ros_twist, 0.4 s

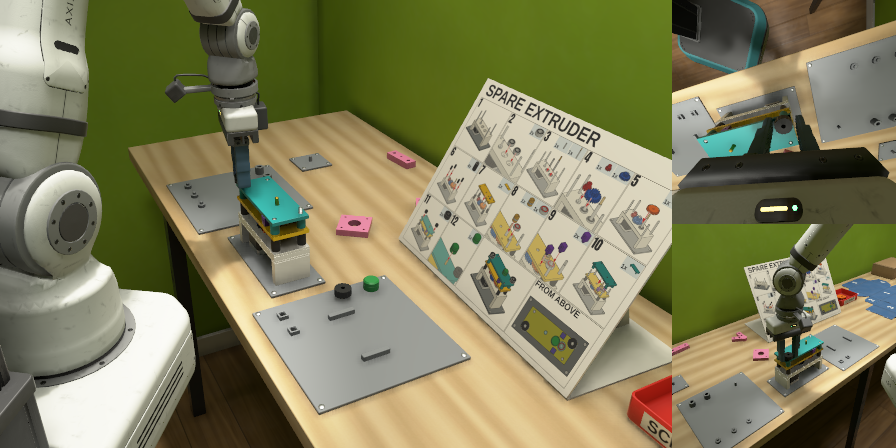R 454 -101 125, 1 0 -100, 91 42 1, 32. Base. Camera -485 -404 568, 87 14 -48, 16 -99 0

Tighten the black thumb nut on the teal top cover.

twist: {linear: {x: -0.002, y: 0.000, z: 0.000}, angular: {x: 0.00, y: 0.01, z: 1.38}}
gripper: {position: 0.032}
cmd_vel: {linear: {x: 0.000, y: 0.000}, angular: {z: 0.000}}
